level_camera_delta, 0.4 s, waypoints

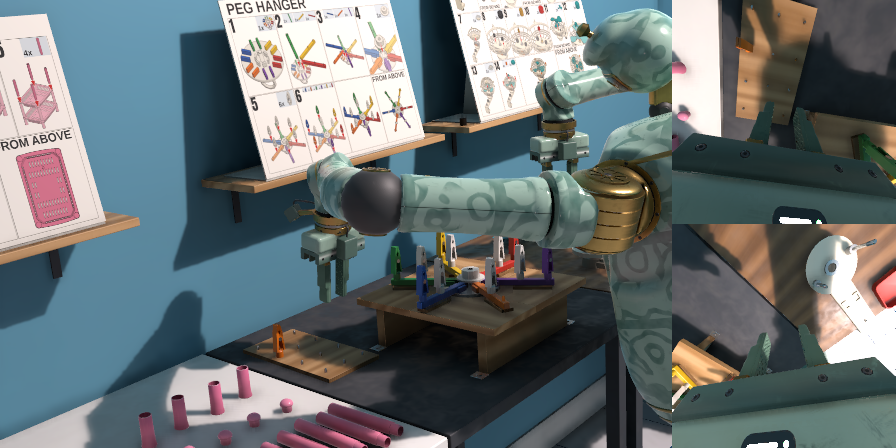R 433 419 1778, 0 100 1, 97 0 24, 40. L -48 489 1461, -9 99 11, 72 -1 69, 28. Base. Camera 610, -2 24 97, 100 9 0

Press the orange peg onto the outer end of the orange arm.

R500500500500500500500 L393528491503498502500 B500500500
